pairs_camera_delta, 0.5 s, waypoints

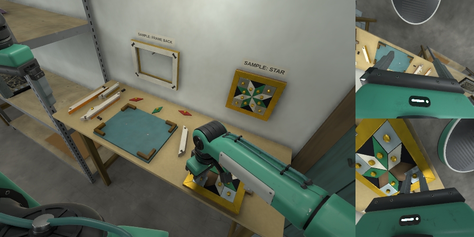R 78 201 607, -4 73 68, -79 39 -47, 22. L -364 -54 428, -4 73 68, -98 -16 12, 110. Camera 1325, 4 -73 -68

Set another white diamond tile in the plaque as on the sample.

R: position x=-23 y=-41 z=-14 rotation rx=+0.1 ry=+0.0 rz=+0.0 | L: position x=+0 y=+0 z=+0 rotation rx=+0.0 ry=+0.0 rz=+0.0
